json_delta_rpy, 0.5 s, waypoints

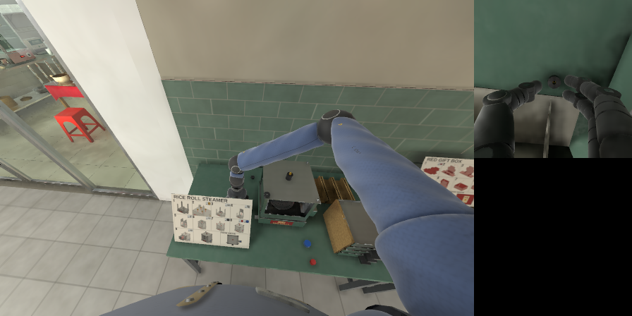R 631 53 51, 0 0 -100, 8 -100 0, 40, tips 0 -32 177, 15 30 178, -15 30 178. Base. Camera 139 5 976, 70 7 -72, 10 -100 0

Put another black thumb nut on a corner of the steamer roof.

{"arm": {"position": {"x": -1.1, "y": 0.3, "z": -26.5}, "rotation": {"roll": 0.5, "pitch": 0.2, "yaw": 0.0}, "thumb": {"thumb_x": 0.0, "thumb_y": 0.7, "thumb_z": 0.0}, "index": {"index_x": 0.0, "index_y": -0.7, "index_z": -0.1}, "middle": {"middle_x": 0.0, "middle_y": -0.7, "middle_z": 0.0}}}
